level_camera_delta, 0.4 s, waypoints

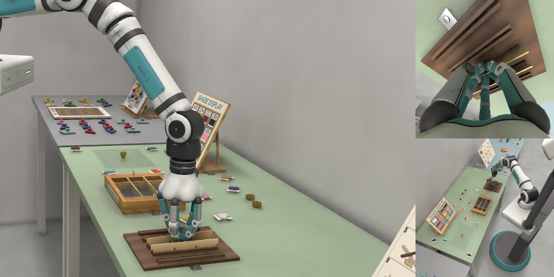R -38 499 1242, -1 100 0, 36 0 -93, 11, tips 0 -10 148, 10 -3 148, 8 13 147, -8 13 147, -8 -2 151. Base. Camera 1394, 1 21 98, 100 -6 0

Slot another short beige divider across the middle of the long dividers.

R502483500500500500489t500506497i494502496m498495497r502495497l508504495 B500500500
